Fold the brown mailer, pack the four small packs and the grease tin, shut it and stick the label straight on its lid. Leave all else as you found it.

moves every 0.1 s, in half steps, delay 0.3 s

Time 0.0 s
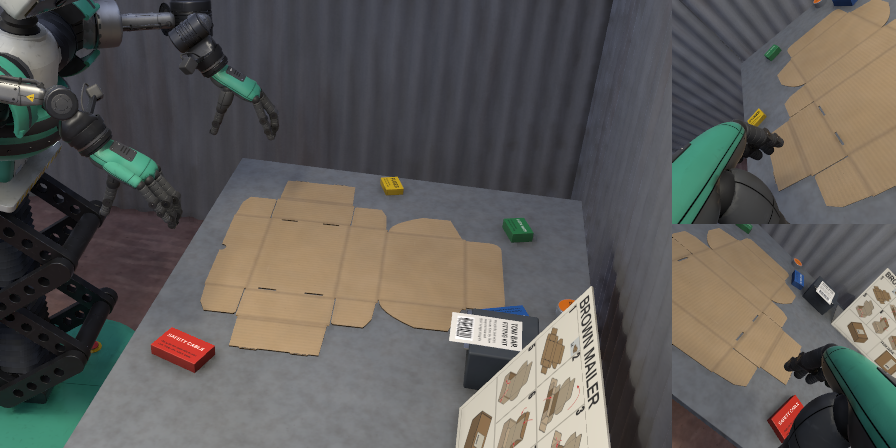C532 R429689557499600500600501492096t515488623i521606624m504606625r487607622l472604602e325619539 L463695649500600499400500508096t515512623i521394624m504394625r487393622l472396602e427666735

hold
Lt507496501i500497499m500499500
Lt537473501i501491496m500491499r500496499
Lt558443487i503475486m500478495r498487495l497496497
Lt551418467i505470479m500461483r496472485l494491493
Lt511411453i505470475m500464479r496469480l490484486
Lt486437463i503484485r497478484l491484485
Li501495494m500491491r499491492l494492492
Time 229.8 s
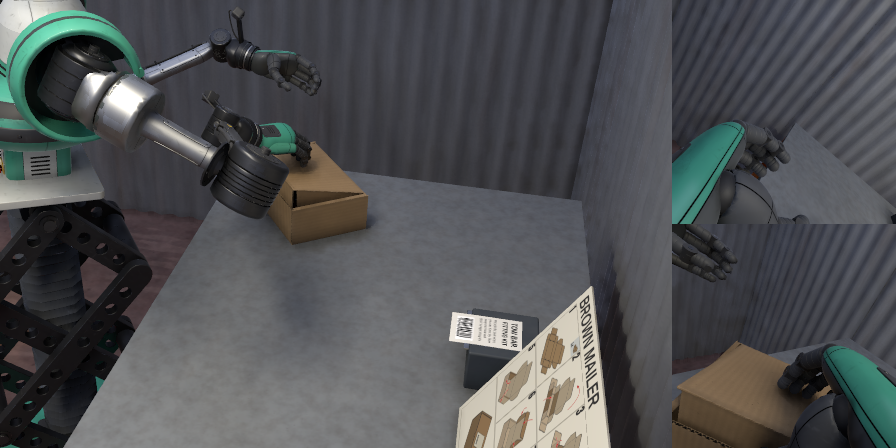C532 R481710648508591542587474542062t515505624i521580625m504584625r488585621l472578609e477659536 L492687696549526417414500450054t515488624i521418625m504418625r487418622l472416610e374695687

Rl500507500
Rr499498501
R497508500r499497501
Rr499496501
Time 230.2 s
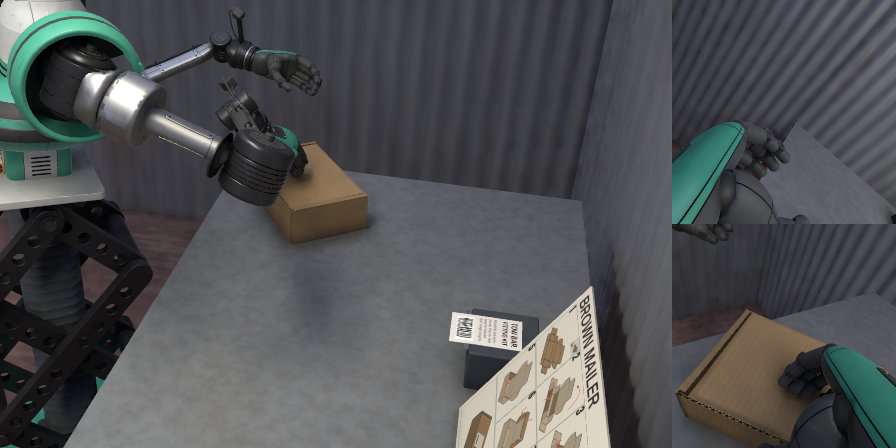C532 R478713645484594530590502543060t515509624i521583625m504583625r488586621l472585609e479655537 L492687696549526417414500450054t515488624i521418625m504418625r487418622l472416610e374695687

Rr499496501
hold
R496488498r499495501
R492452496
R505432479499502498500t500506500i500494500m500495500r500496500l500493500
R525448447497506492500t500512500i500489500m500489500r500493500l500487500e495464452
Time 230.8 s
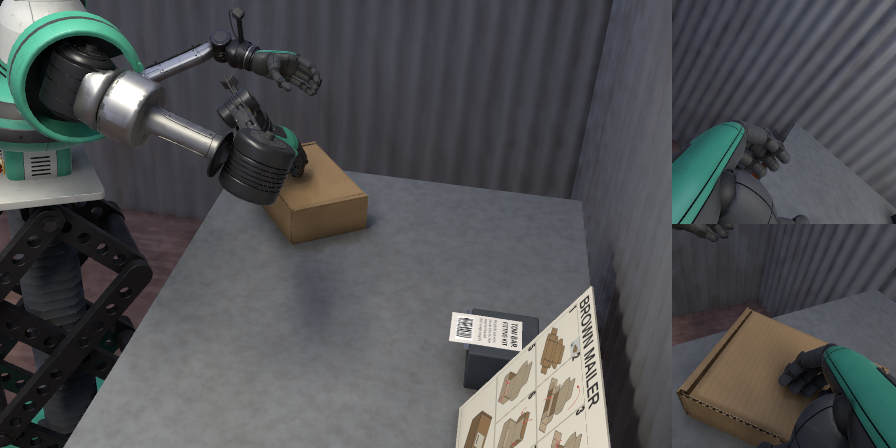C532 R478713645483594529590503543060t515509624i521584625m504584625r488587621l472587609e479655537 L492687696549526417414500450054t515488624i521418625m504418625r487418622l472416610e374695687

R546472417495510486500t500512500i500488500m500488500r500489500l500487500e483466426
R559486397491512482500t500502500i500499500m501500500r500494500l500496500e472470414
R566494390490512480500t500505500i500497500m500499500r500495499l500497500e462472411
R567496392491514482500t500502500i500497500m500497500l500499500e455474414
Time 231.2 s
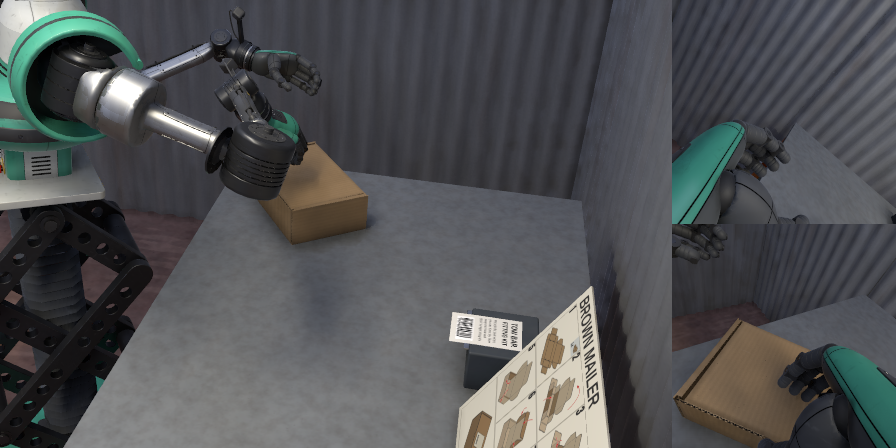C532 R479702639486595528591502541050t515514624i521579625m504579625r487580622l473580609e479649531 L492687696549526417414500450054t515488624i521418625m504418625r487418622l472416610e374695687

R565496393491514482500m500495500e449474421
R566496390490512480500t499500500i500499500m500501500
R566496390490512480500t500505500i500497500m500500499
R566496390490514480500t500501500i500499500m500498500 L500500500
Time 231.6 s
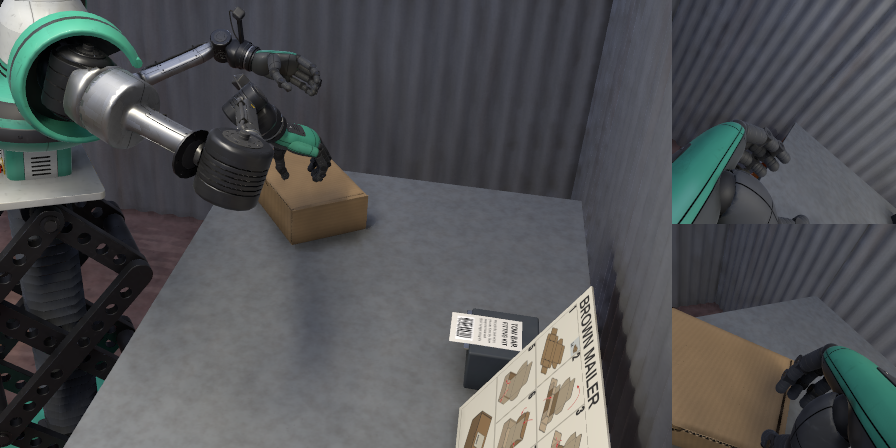C532 R494700616502597523594490532037t515521624i521573625m504574625r487572621l473573609e471643512 L492687696549526417414500450054t515488624i521418625m504418625r487418622l472416610e374695687

R566496390490514480500t500503500i500498500m500498500
R566496390491514482500t500499500i500501500m500498501
R566496390491512482500
R566496390490512480500
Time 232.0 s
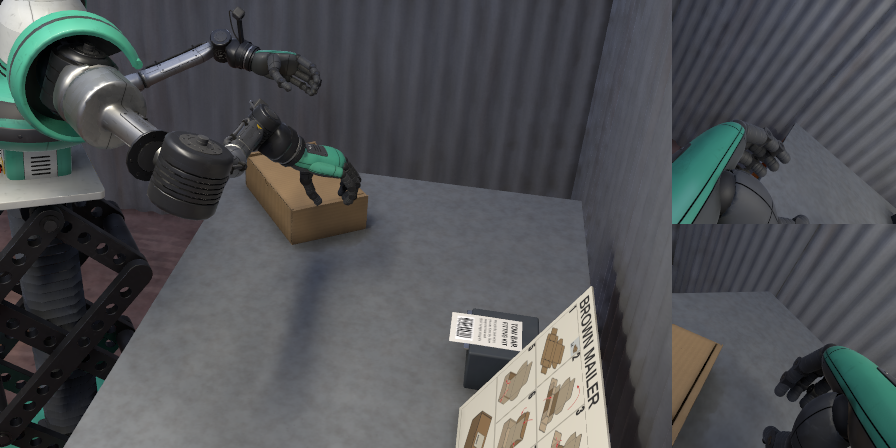C532 R509699592518597516595478524032t515524624i521569625m504572625r487571621l473573609e459638497 L492687696549526417414500450054t515488624i521418625m504418625r487418622l472416610e374695687

R565496393490514480500
R565498393492514479500
R566496390492514479500
R566496390490514480500
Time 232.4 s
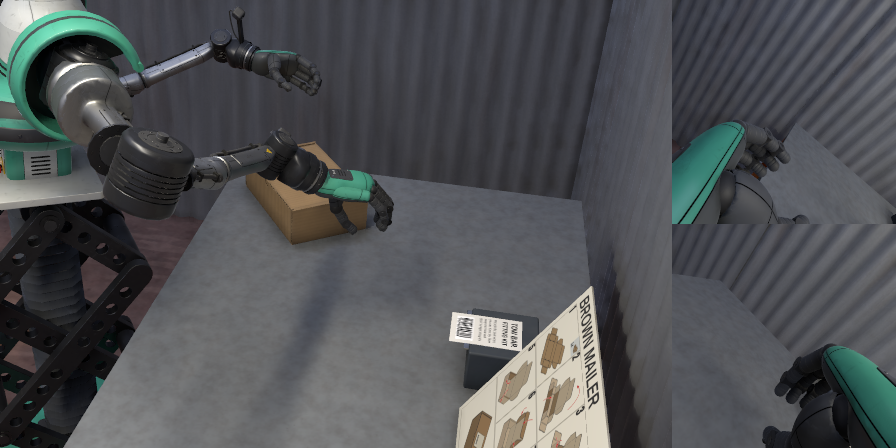C532 R524698568533594507592466517032t515524624i521570625m504570626r487571621l473573609e448633489 L492687696549526417414500450054t515488624i521418625m504418625r487418622l472416610e374695687

R565496393490514480500
R565496393490514480500e496508498 Le498500501
R550498416494510485500
R523498461
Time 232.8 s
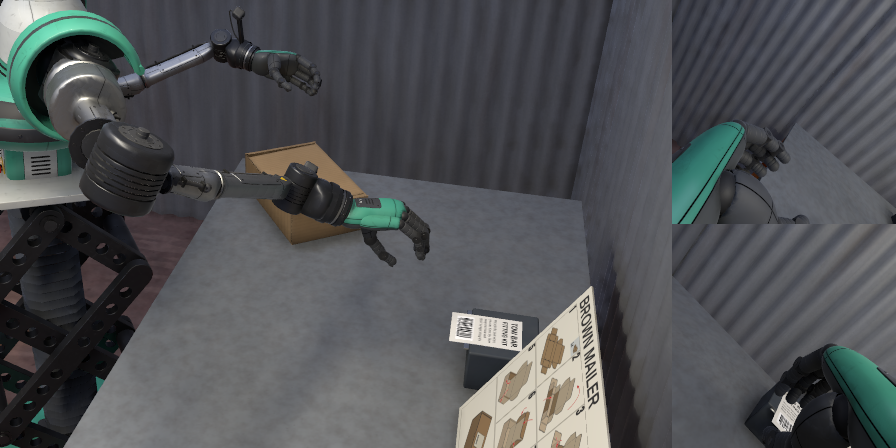C532 R540698544547588497588453511032t515523624i521570625m504570626r487571621l473573609e443630487 L492687696549526417414500450054t515488624i521418625m504418625r487418622l472416610e374695687

hold
hold
R500498503499500498500
hold
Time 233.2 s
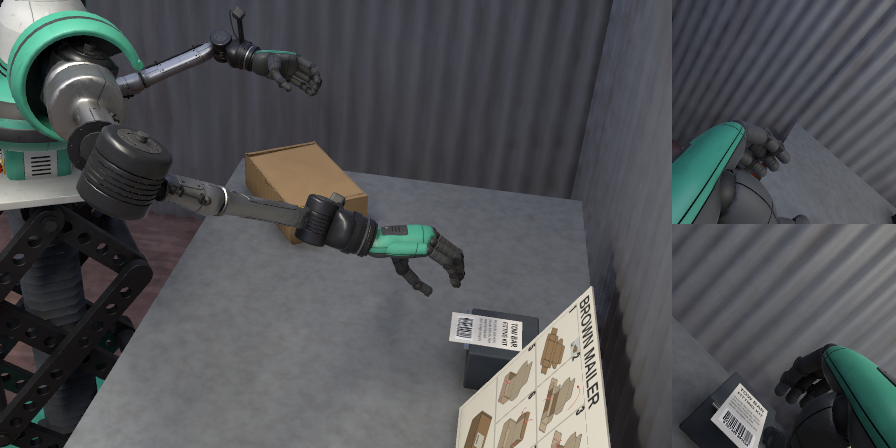C532 R550697527556582490583445507032t515523624i521570625m504570626r487571621l473573609e442631486 L492687696549526417414500450054t515488624i521418625m504418625r487418622l472416610e374695687

hold
R494528499495502479500t500501500i500499500m500499500r500498500l500499500
R487554502491502457500
R484564509489498448500
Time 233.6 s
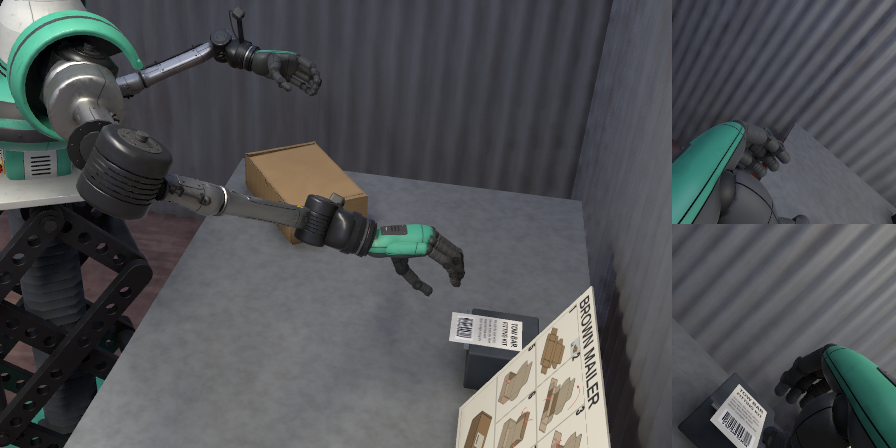C532 R550697527556582489583444507032t515523624i521570625m504570626r487571621l473573609e442631487 L492687696549526417414500450054t515488624i521418625m504418625r487418622l472416610e374695687

R487564509489498448500t500502500i500498500m500498500r500498500l500497500
R495564506491498454500t500503499
R504560505494498462500t500502500i500498500m500497500
R516546501496500474500m500499500r500496500l500496500
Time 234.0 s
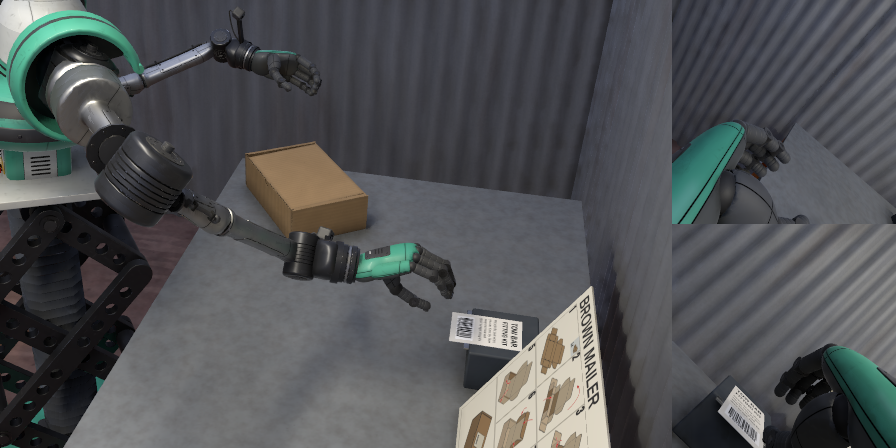C532 R549704527571569486570429509031t515524624i521570625m504570626r487570621l473572609e449636490 L492687696549526417414500450054t515488624i521418625m504418625r487418622l472416610e374695687

R525528497495500484500t500504499i500497499m500499499r500495500l500495500
R532512494t500501500i500498500m500497500r500499500l500498500
R532504494t500503500i500496500m500496500r500498500l500498500
R530498493
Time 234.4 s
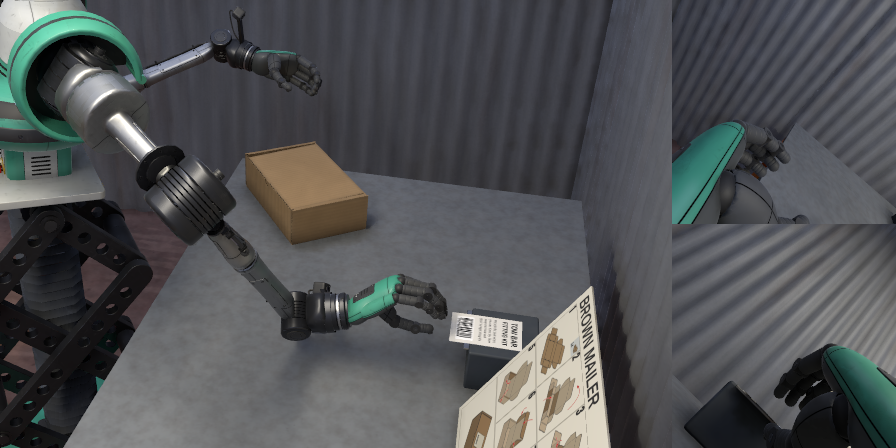C532 R550717528590541484543411514026t515526624i521567625m504567626r487567621l473569609e460650502 L492687696549526417414500450054t515488624i521418625m504418625r487418622l472416610e374695687

R524498495t500503501i500495500m500495500r500496500l500496500
R513498498502500499500t500503500i500495500m500495500r500496500l500495500
Rt500504500i500495500m500495500r500496500
Rt500505500i500495500m500495500r500496500l500495500
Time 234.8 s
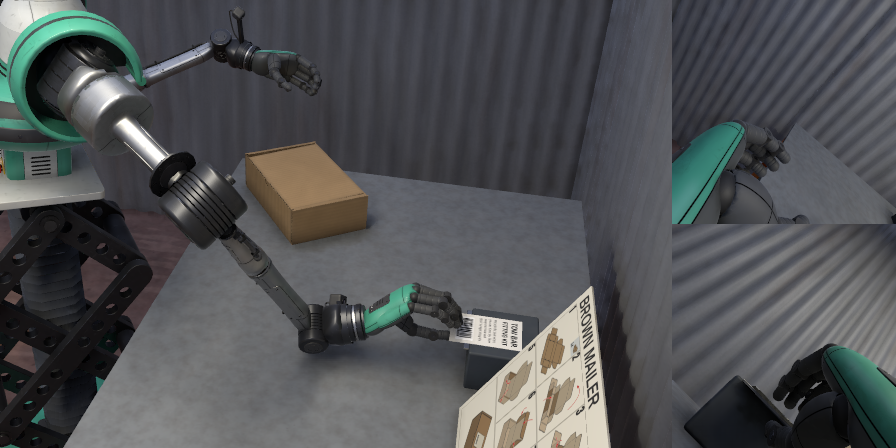C532 R557719526591538484540410516019t515529624i521564625m504563625r487564621l473566609e463654506 L492687696549526417414500450054t515488624i521418625m504418625r487418622l472416610e374695687

Ri500495500m500495500r500496500l500495500
Rt499504500i500495500m500495500r500496500l500495500
Rt499505500i500497500m500495500r500496500l500495500
Rt500505500i500500499m500496500r500496500l500496500
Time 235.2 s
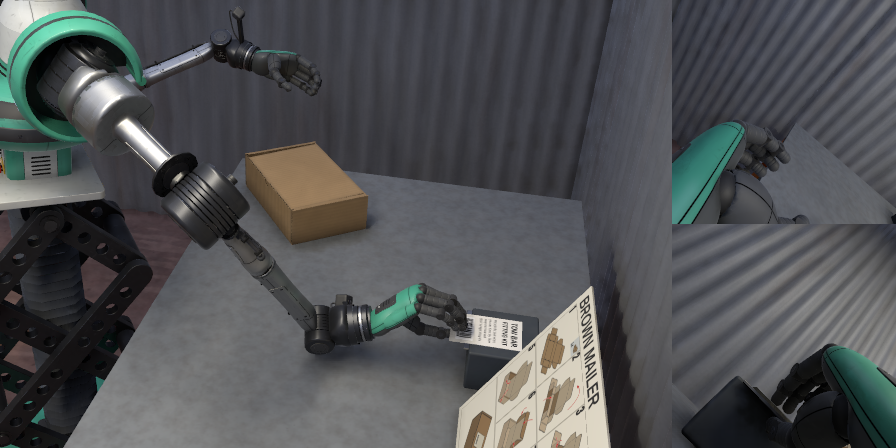C532 R559719526591537484540409515010t516533624i521558625m504558625r487559621l473560609e464655507 L492687696549526417414500450054t515488624i521418625m504418625r487418622l472416610e374695687

Rt500505500i500500499r500496500
Rt500502499i500497499m500499499r500495500l500497500
Rt500505498i500494499m500498498r500494500l500496500
Rt501507497i499493498m500497498l500496500
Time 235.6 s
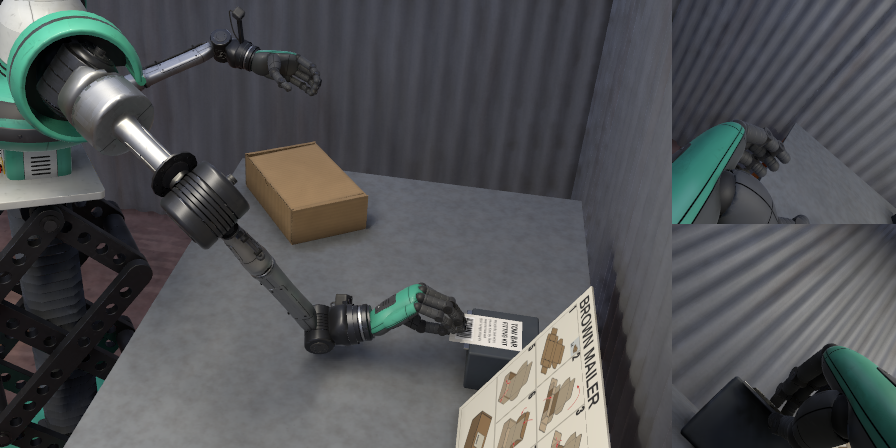C532 R559718526591537484540409515001t515538625i521556626m504552626r487555621l473555609e464655507 L492687696549526417414500450054t515488624i521418625m504418625r487418622l472416610e374695687

hold
hold
R498484501
R496466501i500495499
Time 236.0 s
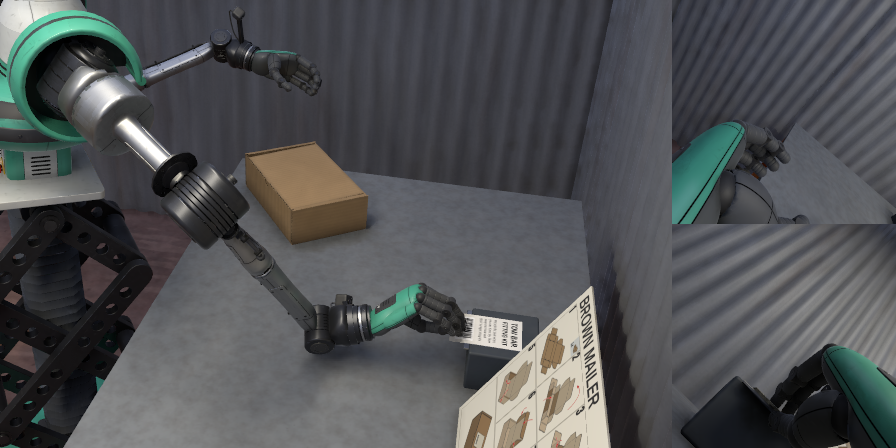C532 R559718526591537484540409515000t515540624i521555626m504552625r487548621l473550609e464655507 L492687696549526417414500450054t515488624i521418625m504418625r487418622l472416610e374695687

R491452501
R485444503
R482432503500500500500t500505499i500497499
R477426502t500504499
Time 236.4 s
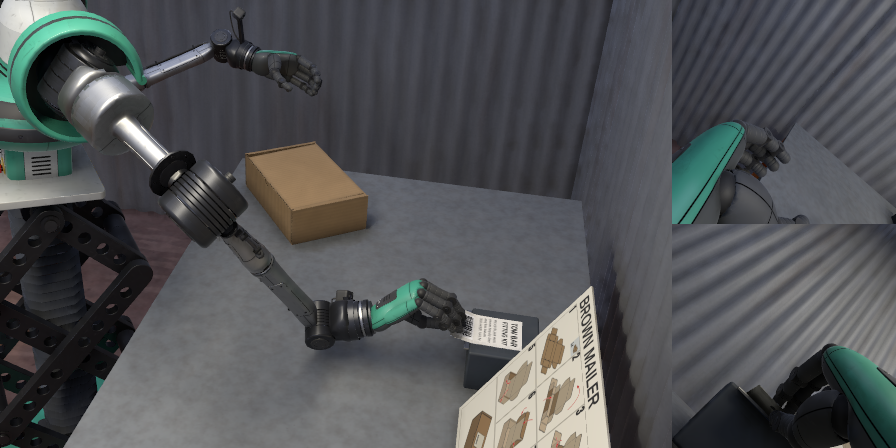C532 R559715526591538484540410515000t515540624i520554625m504551625r487547621l473549609e463652505 L492687696549526417414500450054t515488624i521418625m504418625r487418622l472416610e374695687

R477422502
R478426504t500506498
R487454502
R496484501
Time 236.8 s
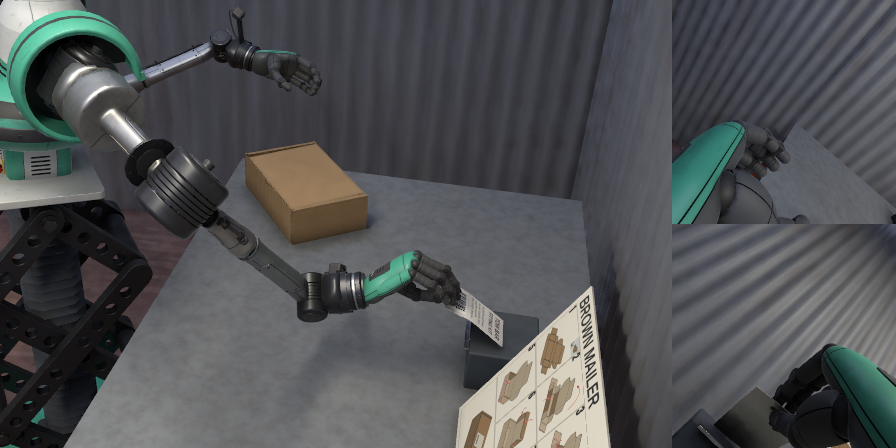C532 R556703527591538484540410515000t515540624i521553626m504551625r487547621l473549609e456643497 L492687696549526417414500450054t515488624i521418625m504418625r487418622l472416610e374695687

Rt500504499
Rt499503499i500498499
hold
hold
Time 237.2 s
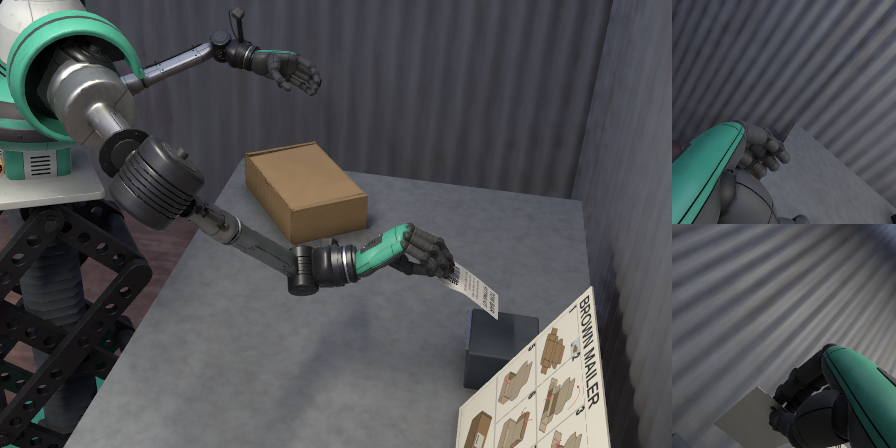C532 R552691528591538484540410515000t515540624i521553626m504551625r487547621l473549609e451638492 L492687696549526417414500450054t515488624i521418625m504418625r487418622l472416610e374695687

Rm500499500 B496501494
B485505481
B471510464
B460514451
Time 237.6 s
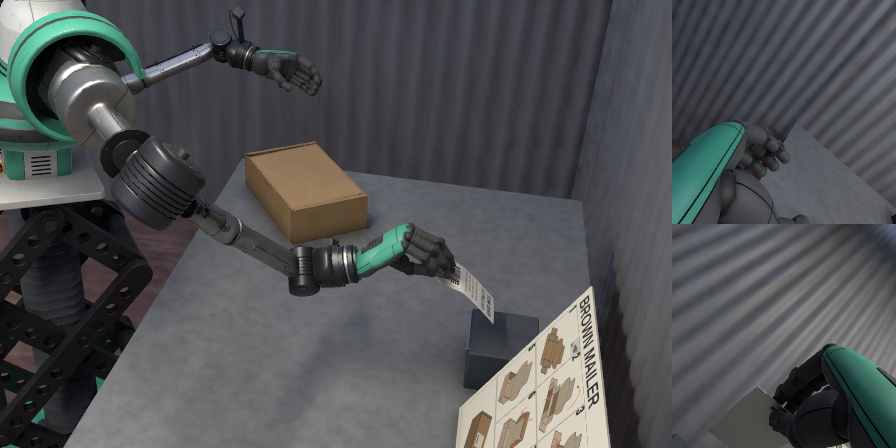C532 R552691528591538484540410515000t515540624i521553625m504551625r487547621l473549609e451638492 L492687696549526417414500450054t515488624i521418625m504418625r487418622l472416610e374695687

B457516446
B461515450
B471511463
B485505481
